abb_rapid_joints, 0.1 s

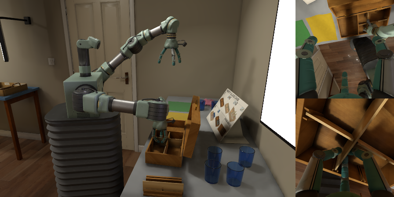R joints 87 24 -103 107 -127 92 -14, 456 -71 47, 4 0 -100, -33 -94 -1, 13, tips 0 -17 146, 11 7 146, -11 7 146. L joints 134 4 -128 31 -101 148 -128, 560 143 506, 0 0 -100, 0 -100 0, 142, tips 0 82 147, 71 -41 147, -71 -41 147. Torso joints 372. Base. Camera 260 -1186 670, 10 95 -29, 99 -11 -1
T_ROB_R: MoveAbsJ [86.6,23.7,-102.6,106.8,-127.1,92.4,-13.6], vmax, fine, tool0;
T_ROB_R: g_MoveTo 12.7;
T_ROB_R: Set_thumb [0.0,-17.3,146.2];
T_ROB_R: Set_index [10.8,7.3,146.0];
T_ROB_R: Set_middle [-10.7,7.0,145.6];
T_ROB_L: MoveAbsJ [134.0,4.0,-127.7,31.1,-100.6,147.8,-127.9], vmax, fine, tool0;
T_ROB_L: g_MoveTo 142.1;
T_ROB_L: Set_thumb [0.0,82.0,146.6];
T_ROB_L: Set_index [71.1,-41.0,146.5];
T_ROB_L: Set_middle [-71.1,-41.0,146.5];
Set_torso [372.2];
Set_base [0.0,0.0,0.0];

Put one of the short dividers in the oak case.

T_ROB_R: MoveAbsJ [86.6,23.8,-102.6,106.9,-127.1,92.4,-13.5], vmax, fine, tool0;
T_ROB_R: g_MoveTo 29.7;
T_ROB_R: Set_thumb [0.0,-23.5,146.7];
T_ROB_R: Set_index [19.5,11.8,146.3];
T_ROB_R: Set_middle [-18.9,11.1,146.6];
T_ROB_L: MoveAbsJ [134.1,4.1,-127.6,31.3,-100.6,147.7,-127.7], vmax, fine, tool0;
Set_base [0.1,0.1,0.0];
